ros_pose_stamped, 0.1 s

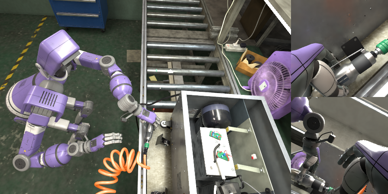R 497 -316 840, 93 18 -32, 32 0 95, 62, tips 15 8 124, 21 85 126, 4 85 125, -13 86 121. L 673 -224 805, 20 -5 -98, -95 24 -21, 35, tips 15 -22 124, 20 -71 125, 4 -71 125, -13 -71 121. Camera 598 -615 1689, 4 56 -83, 100 0 5
right_pose: {position: {x: 0.4968, y: -0.3155, z: 0.8397}, orientation: {x: 0.536, y: 0.610, z: 0.463, w: 0.356}}
right_gripper: {position: 0.0623}
right_thumb: {thumb_x: 0.0153, thumb_y: 0.0081, thumb_z: 0.1244}
right_index: {index_x: 0.0208, index_y: 0.0854, index_z: 0.1255}
right_middle: {middle_x: 0.0041, middle_y: 0.0854, middle_z: 0.1255}
right_ring: {ring_x: -0.0127, ring_y: 0.0860, ring_z: 0.1215}
left_pose: {position: {x: 0.6725, y: -0.2241, z: 0.8052}, orientation: {x: -0.611, y: 0.785, z: -0.082, w: 0.064}}
left_gripper: {position: 0.0345}
left_thumb: {thumb_x: 0.0151, thumb_y: -0.0216, thumb_z: 0.1242}
left_index: {index_x: 0.0200, index_y: -0.0712, index_z: 0.1253}
left_middle: {middle_x: 0.0038, middle_y: -0.0711, middle_z: 0.1252}
left_ring: {ring_x: -0.0129, ring_y: -0.0712, ring_z: 0.1214}

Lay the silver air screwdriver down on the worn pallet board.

right_pose: {position: {x: 0.4604, y: -0.3353, z: 0.8217}, orientation: {x: 0.537, y: 0.609, z: 0.464, w: 0.356}}
right_thumb: {thumb_x: 0.0154, thumb_y: 0.0075, thumb_z: 0.1244}
right_index: {index_x: 0.0208, index_y: 0.0861, index_z: 0.1256}
right_middle: {middle_x: 0.0041, middle_y: 0.0860, middle_z: 0.1255}
right_ring: {ring_x: -0.0127, ring_y: 0.0856, ring_z: 0.1215}
left_pose: {position: {x: 0.6717, y: -0.2239, z: 0.7922}, orientation: {x: -0.608, y: 0.786, z: -0.086, w: 0.066}}
left_gripper: {position: 0.0195}
left_thumb: {thumb_x: 0.0151, thumb_y: -0.0585, thumb_z: 0.1103}
left_index: {index_x: 0.0205, index_y: -0.0507, index_z: 0.1193}
left_middle: {middle_x: 0.0039, middle_y: -0.0610, middle_z: 0.1221}
left_ring: {ring_x: -0.0124, ring_y: -0.0660, ring_z: 0.1202}
